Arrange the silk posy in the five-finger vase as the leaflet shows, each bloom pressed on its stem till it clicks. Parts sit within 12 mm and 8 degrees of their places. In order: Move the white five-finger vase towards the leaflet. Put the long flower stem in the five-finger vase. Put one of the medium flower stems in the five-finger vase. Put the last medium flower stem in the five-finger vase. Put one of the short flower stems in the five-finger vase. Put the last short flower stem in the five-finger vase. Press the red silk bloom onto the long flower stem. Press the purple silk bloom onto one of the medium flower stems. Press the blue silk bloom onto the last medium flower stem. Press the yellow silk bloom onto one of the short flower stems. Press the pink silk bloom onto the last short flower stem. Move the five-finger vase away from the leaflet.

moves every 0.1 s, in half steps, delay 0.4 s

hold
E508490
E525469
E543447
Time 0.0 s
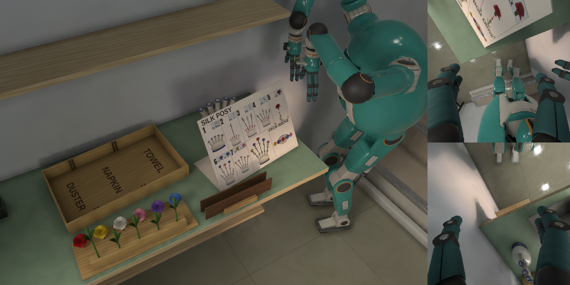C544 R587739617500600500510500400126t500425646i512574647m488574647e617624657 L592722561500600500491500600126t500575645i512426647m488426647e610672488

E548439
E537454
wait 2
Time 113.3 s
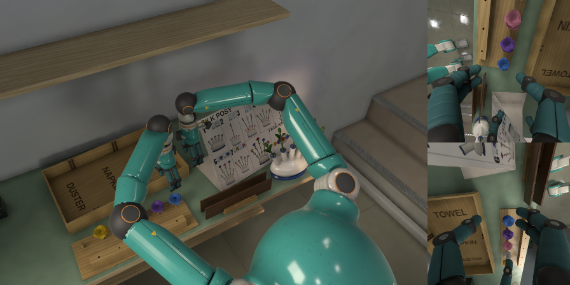C544 R477741481500600500550500414059t500461645i512537646m488537646e552680490 L459741455500600500443500582060t500539645i512462647m488462646e447690382

L489538500
L497520501
hold
hold
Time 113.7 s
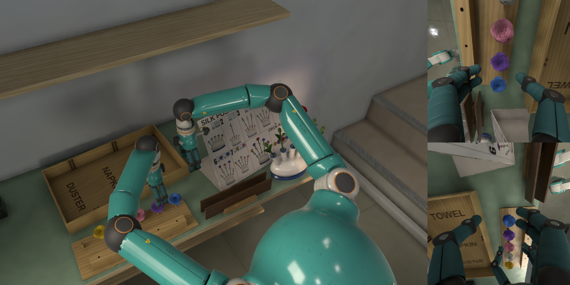C544 R476744480500600500548500412059t500461645i512537646m488537646e550682489 L449757455500600500450500587060t500539645i512462647m488462646e442701380

hold
L502512501500502500500
L504528501e500506504
L502538501
L502538501
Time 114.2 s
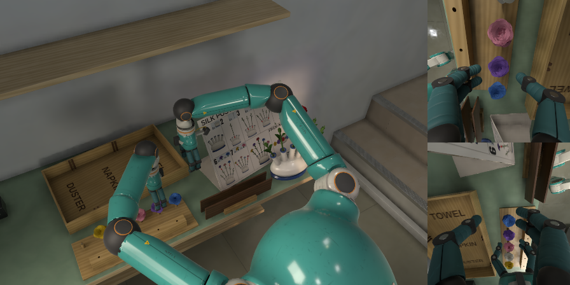C544 R476743480500600500548500412059t500461645i512537646m488537646e550682489 L447763455500600500451500587060t500539645i512462647m488462646e441703380

L500536500
L500528500
L500516500
hold
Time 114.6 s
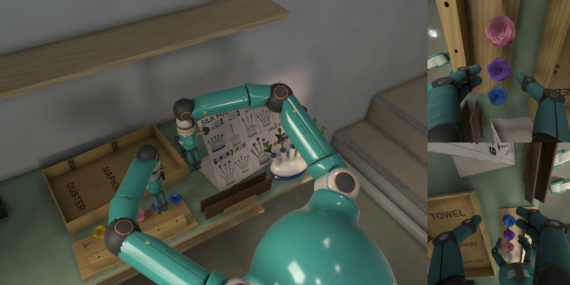C544 R476743480500600500548500412059t500461645i512537646m488537646e550681489 L448767455500600500452500588060t500539645i512462647m488462646e441705380

hold
Lt500496500i500504500m500504500
Lt500495500i500505500m500505500
Li500505500
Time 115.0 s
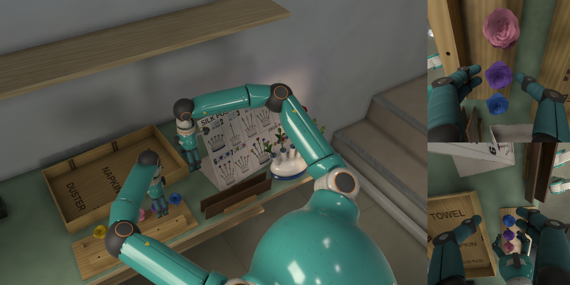C544 R476743480500600500548500412059t500461645i512537646m488537646e550682489 L448774455500600500452500588060t500539645i512462647m488462646e441708380

Lt500495500i500505500m500505500
Lt500495500i500505500m500505500
Li500505500
Lt500495500i500505500m500504500
Lt500501500i500505500m500504500
Li500500499m500504500
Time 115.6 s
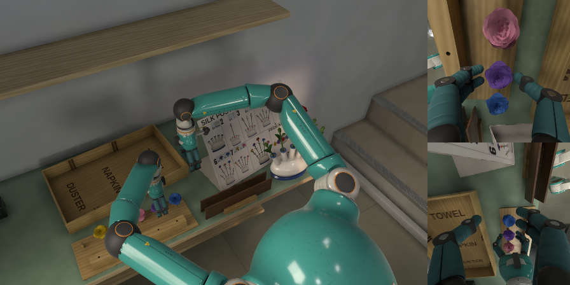C544 R476743480500600500548500412059t500461645i512537646m488537646e550681489 L448774455500600500452500588050t500534645i512467647m488467646e441708380

Lt500495499i500504499m500503500
Lt500484497i500509498m500507499
Lt500476493i500515496m500512496
L500498500t500477493i500517496m500515496
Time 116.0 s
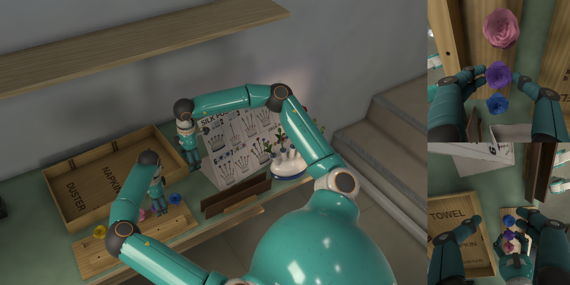C544 R476743480500600500548500412059t500461645i512537646m488537646e550681489 L448774455500600500452500588043t500532646i512471647m488471646e441708380

L501486498t500477492i500518495m500517495
R499502497 L501470498t500478493
R492510488 L495450496500496500500i500518495
R481522476 L485438488498492499500
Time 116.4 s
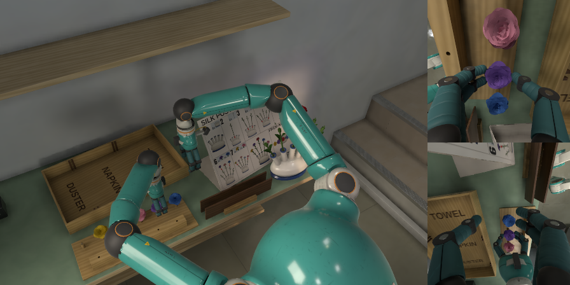C544 R476743480500600500548500412059t500461645i512537646m488537646e550681489 L448773455500600500452500588041t500530645i512472646m488472647e441708380

R465538457 L461436466498478499500
R454552442 L441444448500466500500
R451558437 L436454444500464500500
R456556442 L444462451500468500500
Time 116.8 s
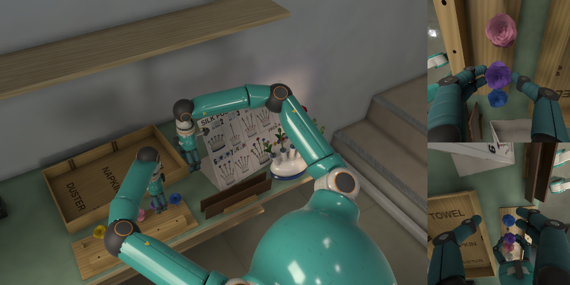C544 R475744479500600500548500412059t500461645i512537646m488537646e549682489 L448767455500600500451500587040t500529645i512472646m488472646e441705379

R471546463 L460472465500476500500
R487536482 L474482477498486499500
R496518494 L489492489498492499500
hold
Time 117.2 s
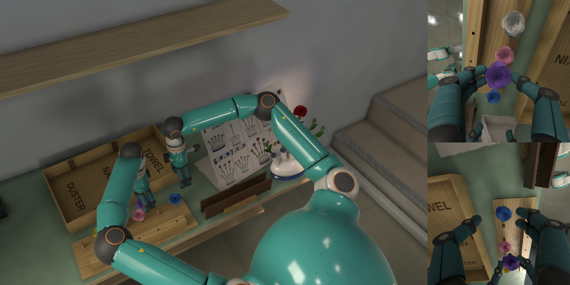C544 R466755468501600500548500412059t500461645i512537646m488537646e539687484 L437755445500600500434500575040t500529645i512472646m488472646e438699370

R500500500
hold
R500502500
R501516503502500501500
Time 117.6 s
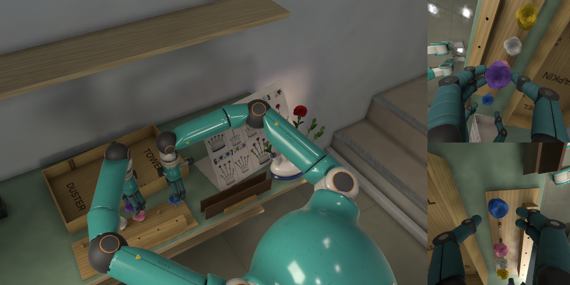C544 R462762462500600500548500412059t500461645i512537646m488537646e533691481 L430751440501600500425501566040t500529645i512472646m488472646e437697365

R501530503
R502540501
R500542500
R500536500
R500528500
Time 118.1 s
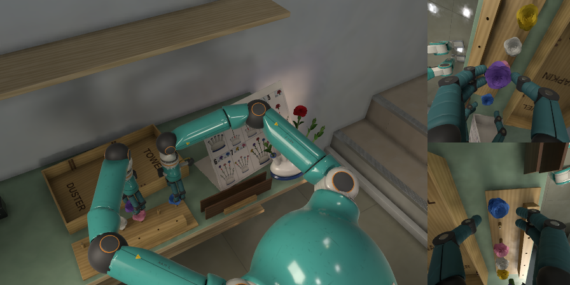C544 R462764462500600500548500412059t500461645i512537646m488537646e533691481 L431751440500600500425501566040t500529645i512472646m488472646e437697365

R500516500
hold
hold
hold
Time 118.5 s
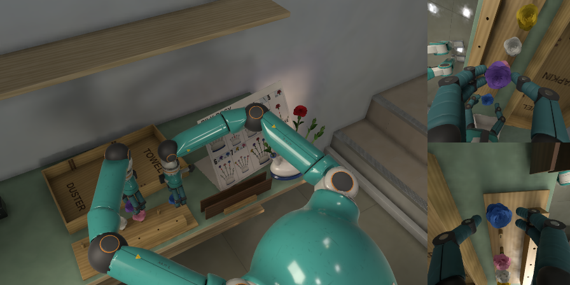C544 R462772463500600501548501412059t500461645i512537646m488537646e532695482 L430751440500600499425501566040t500529645i512472646m488472646e437697365

Rt500505500i500495500m500495500
hold
Rt500505500
Rt500505500i500495500m500495500
Rt500505500i500495500m500495500
Rt500505500
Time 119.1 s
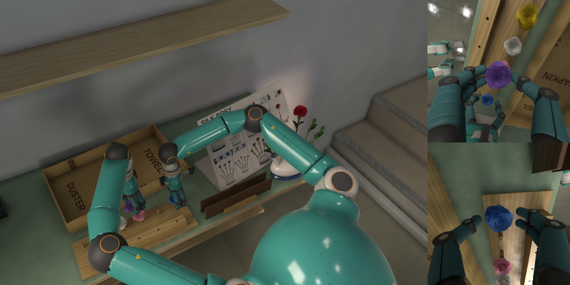C544 R462774463500600501548501412059t500461645i512537646m488537646e532696482 L431751440500600500425501566040t500529645i512472646m488472646e437697365

Rt500505500i500495500m500496500
Rt500501500i500500501m500500501
Rt500508498i500494499m500494499
Rt500517495i500488497m500488497
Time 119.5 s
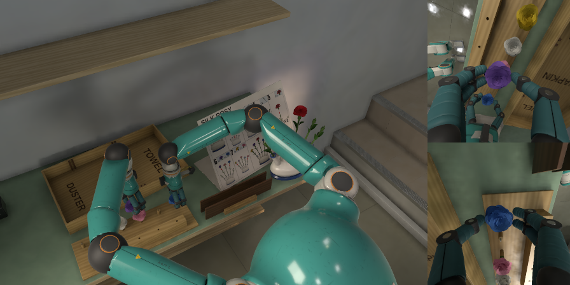C544 R462774463500600501548501412046t500468646i512531646m488531646e532696482 L431751440500600500425501566040t500529645i512472646m488472646e437697365

Rt500523492i500483495m500482495
hold
R500492500t500522493i500483495m500482495
R500478500
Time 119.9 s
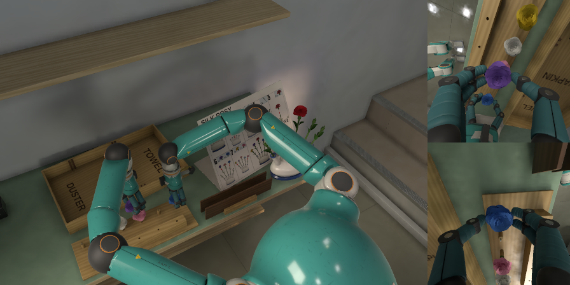C544 R462774463500600501548501412043t500469646i512530647m488531647e532696482 L431751440500600500425501566040t500529645i512472646m488472646e437697365

R502456501e508474497 L507494503
R507434503499500502500e521460501 L520484510503502499500
R523418513499496504500e537454514 L542468520505502498500
R544412525496492505500e560452529 L562452528506502496500
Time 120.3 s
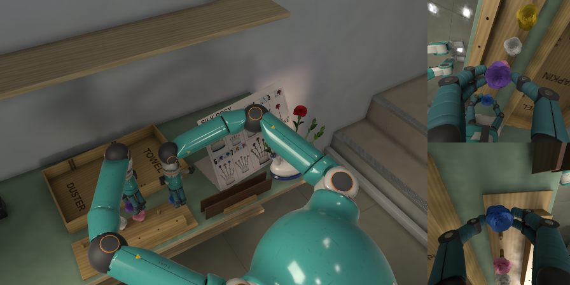C544 R462774463500600501548501412040t500471645i512528646m488529646e532696482 L431751440500600499425501566040t500529645i512472646m488472646e437697365

R557408535494490504500 L578438536507502494500e521466525
R565406537494490504500 L588430540507502492500
R565406537495490507500 L593428542509502493500
R566408536495490507500 L593430542509504493500
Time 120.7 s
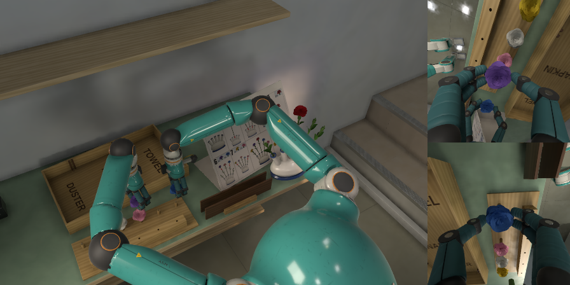C544 R465761464498600500549501413040t500471645i512528646m488529646e537689483 L435747442501600501425500567040t500529645i512472646m488472646e437696366

R563406537494490504500 L593426544508504490500
R565406537494490504500 L593426544508502490500
R565408537495488507500 L588432540509502493500
R565406537495488507500 L581438535509502493500
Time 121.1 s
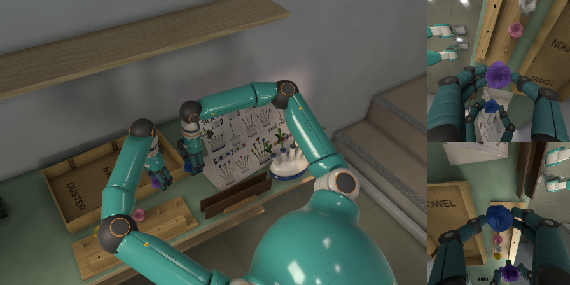C544 R480738473493600496556501417040t500471645i512528646m488529646e554679491 L456731451507599508427499568040t500529645i512472646m488472646e442689372

R563406537494490504500 L564450529507502494500
R563408537494490504500e553482496 L543464521504502495500
R559414535496490505500 L523480513
R554422531496492505500 L511492506
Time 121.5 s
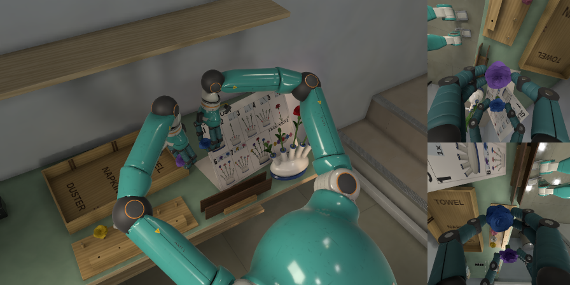C544 R492720479489599492562500422040t500471645i512528646m488529646e571675495 L474717459512598513428500570040t500529645i512472646m488472646e451682381

R542438524497492503500
R528458517497494501500
R514476509499498502500 L498500499
R506490502
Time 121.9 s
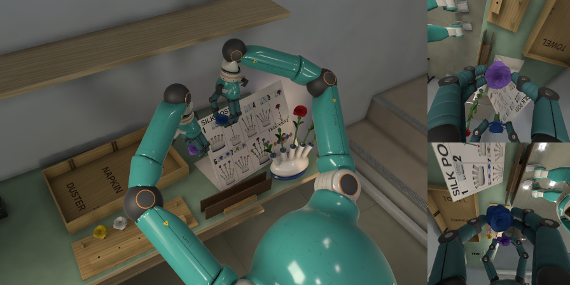C544 R505700487485598487568500427040t500471645i512528646m488529646e583672495 L484709464515598516429500570040t500529645i512472646m488472646e457678386

R502498501
hold
hold
B500499496
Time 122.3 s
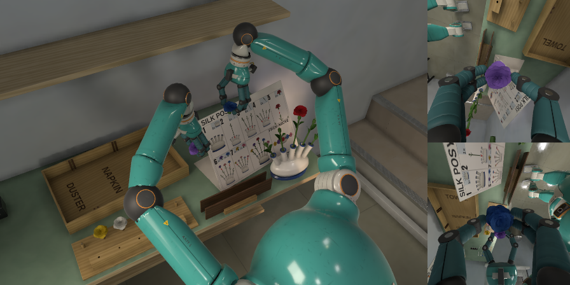C544 R512690491483597484571501429040t500471645i512528646m488529646e586671494 L485709464516597516429500570040t500529645i512472646m488472646e457678387

B499495485
B498489470
B497484455
B496480442
B495477434
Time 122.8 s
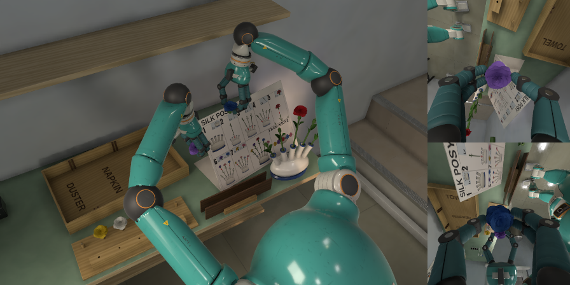C544 R513690491483597485571501429040t500471645i512528646m488529646e587671494 L485709464516597516429500570040t500529645i512472646m488472646e457678387

B494475430
B494475431
L502500498502500500500 B495477435
B495481443
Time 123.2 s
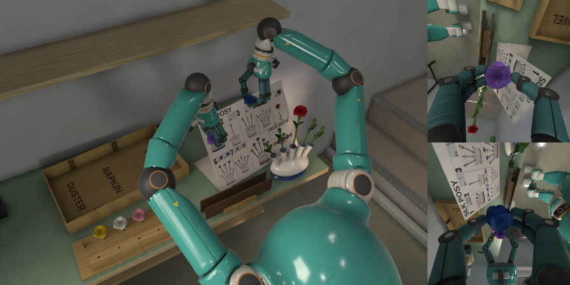C544 R534690501482597487561501421040t500471645i512528646m488529646e607671494 L503709478518597514439500579040t500529645i512472646m488472646e465678404

B496485454
B498489468
B499495485
hold
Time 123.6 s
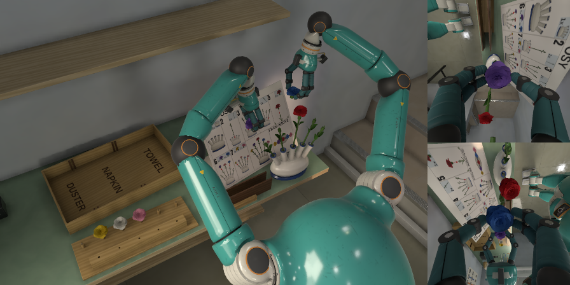C544 R571690511479597491543501410040t500471645i512528646m488529646e641671489 L536709494520598510456500590040t500529645i512472646m488472646e484678430

hold
hold
hold
L502500502
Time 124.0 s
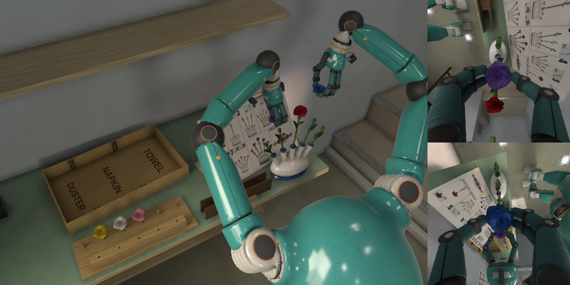C544 R590690513478597493534501406040t500471645i512528646m488529646e657671484 L553709500521597508466499594040t500529645i512472646m488472646e494678441

hold
hold
hold
hold
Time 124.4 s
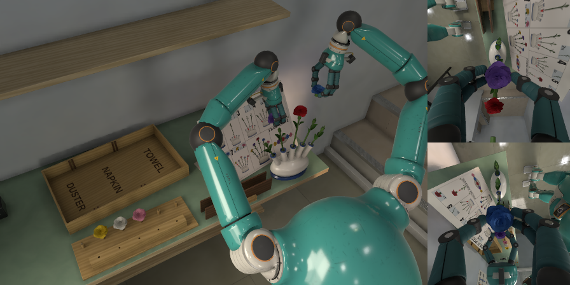C544 R588690512478597493534501406040t500471645i512528646m488529646e657671484 L552709499521597508465499594040t500529645i512472646m488472646e493678441

R504516502 L508510503500502494500
R510534505498500500500 L517520507497502488500
R517558511 L515526507
R523576512498498500500 L510526505500500496500
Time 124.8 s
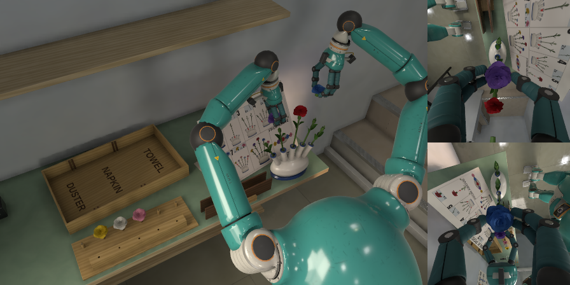C544 R588690512478597493534501406040t500471645i512528646m488529646e657671484 L552709499521597508465499594040t500529645i512472646m488472646e494678441

R523584510496498498500 L506518502
R519578509
R508558505498500500500
R500538502
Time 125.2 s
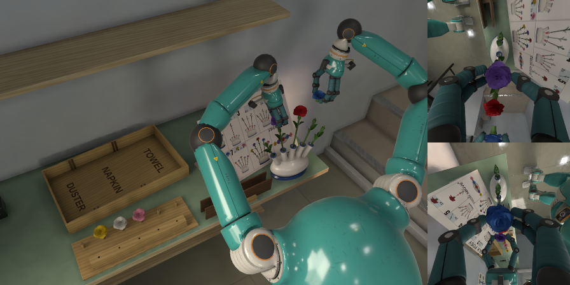C544 R591699514478597492534500406040t500471645i512528646m488529646e661674484 L554713501526596507466503594040t500529645i512472646m488472646e493681442

R498520500
hold
hold
hold
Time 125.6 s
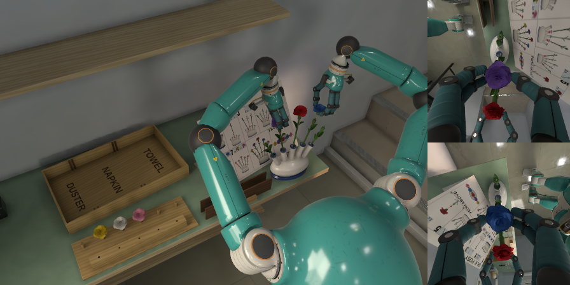C544 R594714515479597490535498406040t500471645i512528646m488529646e667681485 L555715501527596507466502594040t500529645i512472646m488472646e492682442

E509500
E532500
E563500
Rt500520494i500482495m500481495 E588500
E594500
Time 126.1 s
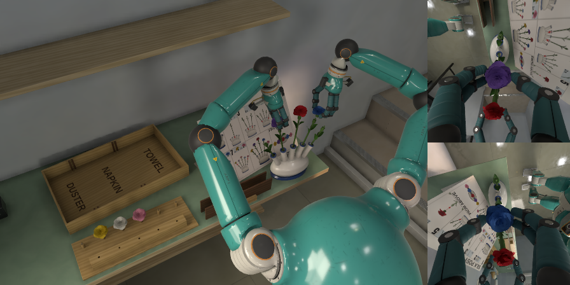C544 R594715515479597490535498406040t500471645i512528646m488529646e668682485 L555715501527596507466502594040t500529645i512472646m488472646e492682442

E579500
hold
hold
hold
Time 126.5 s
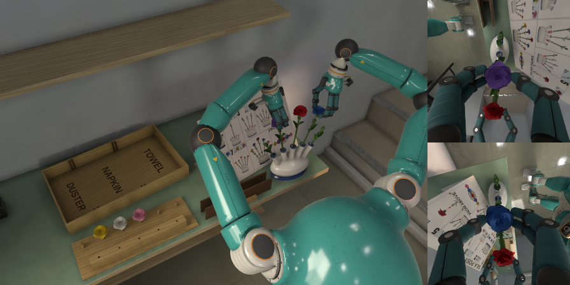C544 R594715515479597490535498406040t500471645i512528646m488529646e668682485 L555715501527596507466502594040t500529645i512472646m488472646e492682442

hold
hold
hold
hold
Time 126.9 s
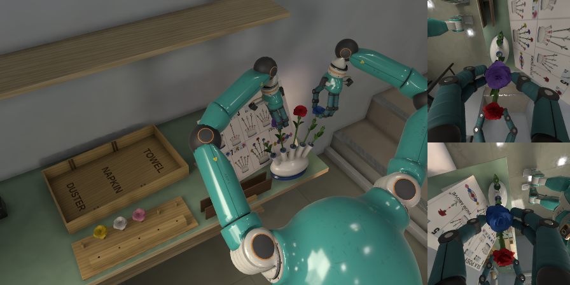C544 R594715515479597490535498406040t500471645i512528646m488529646e668682485 L555715501527596507466502594040t500529645i512472646m488472646e492682442

R496506498 L501508503
R495514498 L503516503498500499500
R495516498e501498498 L504518502
R496514498 L504514502
L502508501
hold
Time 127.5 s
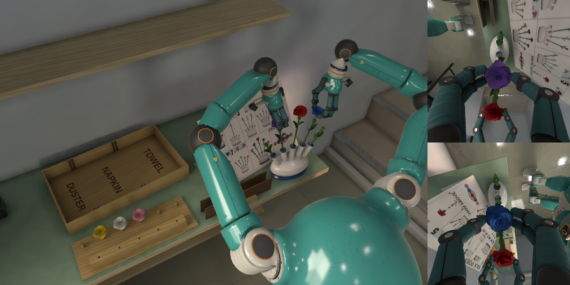C544 R593716515479597490535498406040t500471645i512528646m488529646e668682485 L555716501527596507466503594040t500529645i512472646m488472646e492682442

hold
hold
R500504500 L500502500
R498510499 L502508501
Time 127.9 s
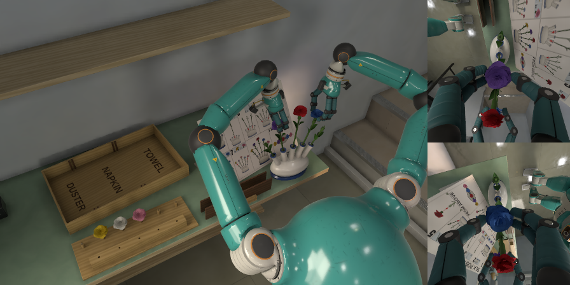C544 R593718515479597490535498406040t500471645i512528646m488529646e668682485 L556718501527596506466503594040t500529645i512472646m488472646e492684443

R496514498 L504512502
R496516498 L504516502
R498518499 L504520502
R497520501 L503522503
R497520501 L505522504
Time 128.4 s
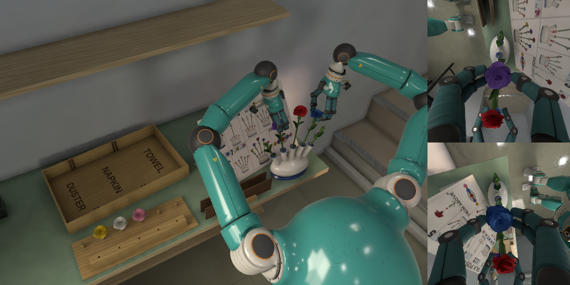C544 R593719515479597490535498406040t500471645i512528646m488529646e668682485 L556719501527596507466503594040t500529645i512472646m488472646e492684443

R497522501t500522493i500484496m500484496 L505522504
L505522504
hold
hold
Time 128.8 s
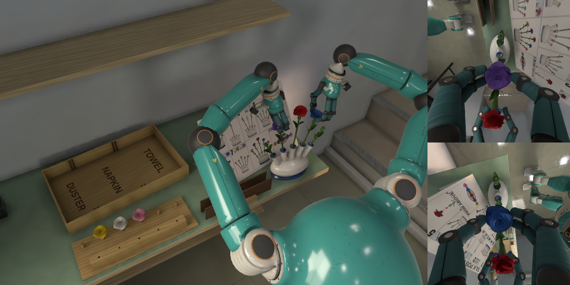C544 R592719514478597491535499406040t500471645i512527646m488528646e668682485 L556719501528596507466503594039t500529645i512472646m488472646e492684443

R501512503t500511497i500491498m500491498 L500514504t500489497i500509498m500509498
R503504503t500499500i500499500m500499500 L498506504t500501500i500501500m500501500
R501502503t500498500i500501500m500501500 L499506502t500501500i500499500m500499500
Rt500498500i500503500m500503500 Lt500502500i500497500m500497500
Rt500497500i500504500m500504500 L500504500t500503500i500496500m500496500
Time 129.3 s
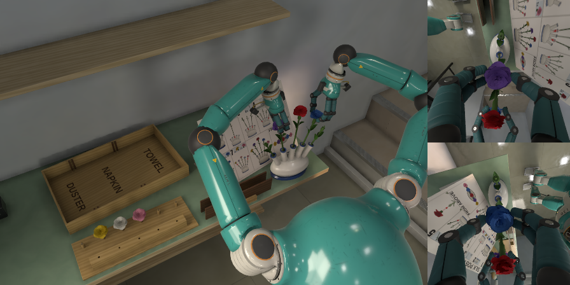C544 R592719514478597491535499406040t500471645i512528646m488529646e668682485 L557719501528596507466503594039t500529645i512472646m488472646e492684443

Rt500493500i500508500m500508500 Lt500507500i500492500m500491500
Rt500492500i500508500 Lt500508500i500492500m500491500
Rt500495500 Lt500505500i500494500m500494500
Ri500503500m500502500
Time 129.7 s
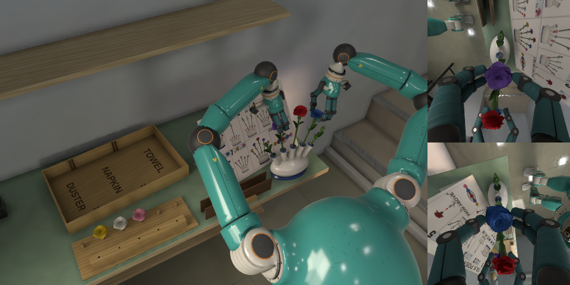C544 R593719515479597490535498406044t500468645i512529646m488530646e668682485 L556719501527596507466503594044t500532645i512470646m488471646e492684443

hold
R500498500t500500501 L500498500
R504482502 L496486500
R505462502501500498500 L492472499499500502500
